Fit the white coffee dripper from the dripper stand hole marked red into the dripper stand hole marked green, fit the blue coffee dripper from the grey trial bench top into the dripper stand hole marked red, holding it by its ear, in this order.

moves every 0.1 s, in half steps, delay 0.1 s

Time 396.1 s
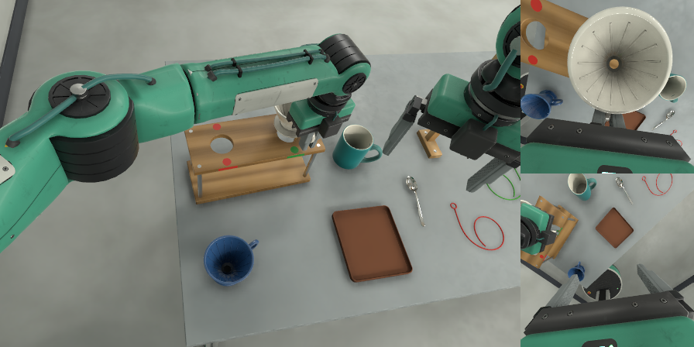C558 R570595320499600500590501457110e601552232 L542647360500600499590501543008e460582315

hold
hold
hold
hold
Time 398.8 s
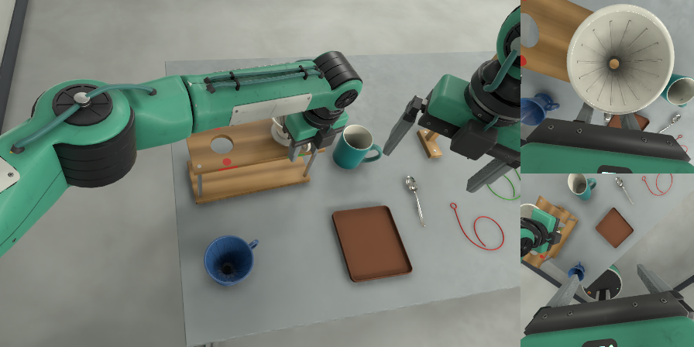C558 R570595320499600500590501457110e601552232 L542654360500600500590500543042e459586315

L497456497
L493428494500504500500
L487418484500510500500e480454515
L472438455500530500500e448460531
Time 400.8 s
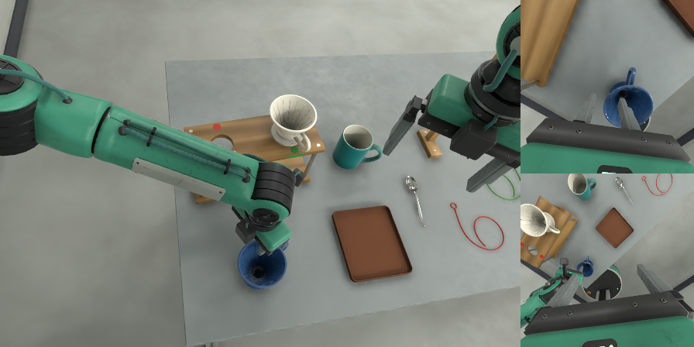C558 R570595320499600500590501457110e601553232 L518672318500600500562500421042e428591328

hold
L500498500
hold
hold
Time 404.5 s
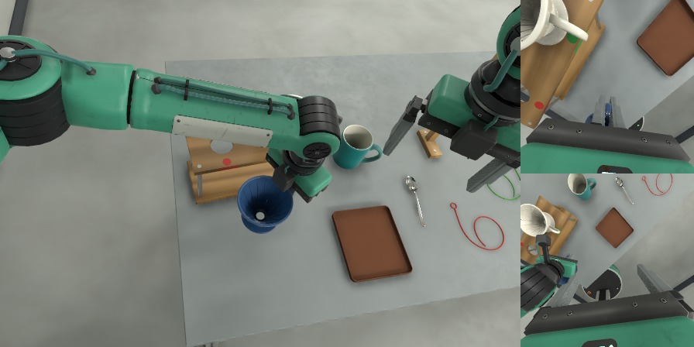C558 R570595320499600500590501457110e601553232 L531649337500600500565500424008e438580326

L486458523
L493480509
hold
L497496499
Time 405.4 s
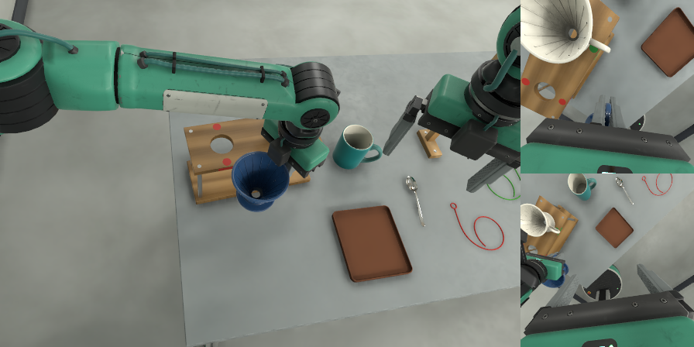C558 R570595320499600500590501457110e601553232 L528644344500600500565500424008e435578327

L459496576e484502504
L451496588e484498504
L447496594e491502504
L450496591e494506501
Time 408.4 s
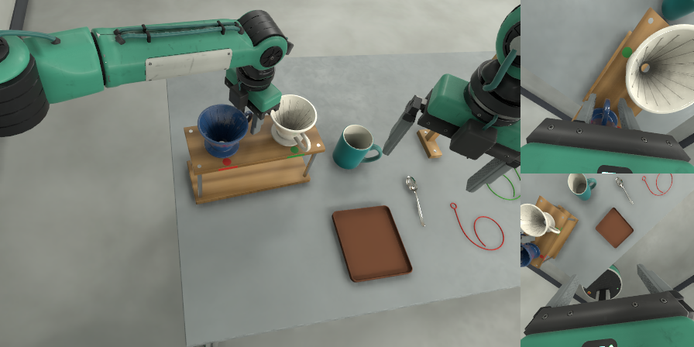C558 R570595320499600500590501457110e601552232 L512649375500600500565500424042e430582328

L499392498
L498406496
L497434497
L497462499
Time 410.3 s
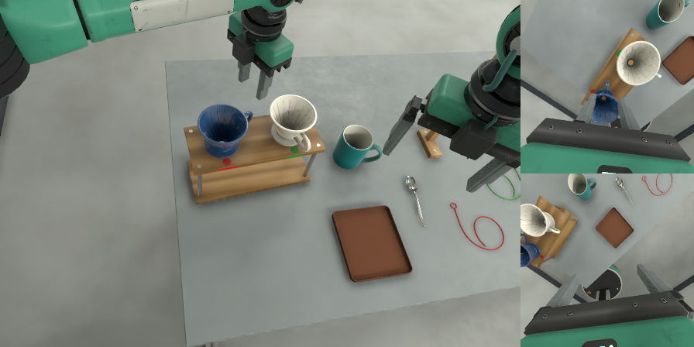C558 R570595320499600500590501457110e601552232 L512623375500600500565500424042e429569329

hold
hold
hold
hold
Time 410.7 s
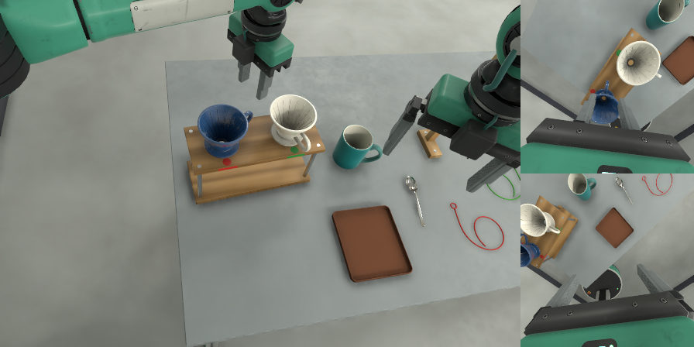C558 R570595320499600500590501457110e601552232 L512623375500600500565500424042e429569329

done
